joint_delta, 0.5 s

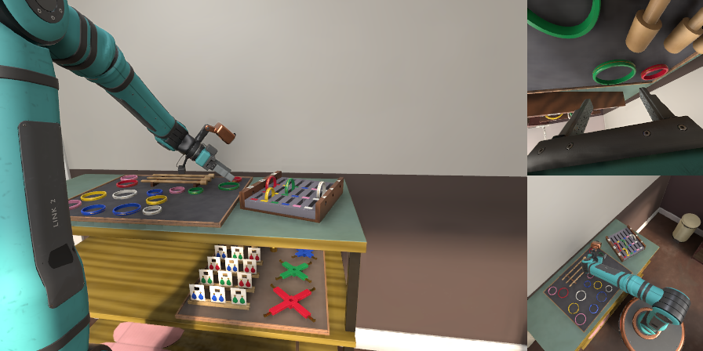R joints 13 2 119 -60 57 106, 622 -302 59, 6 -77 -64, 100 8 0, 83. Camera -340 -292 314, 95 -13 -27, -14 -99 -3

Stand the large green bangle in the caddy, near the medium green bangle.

R492505506474492520500
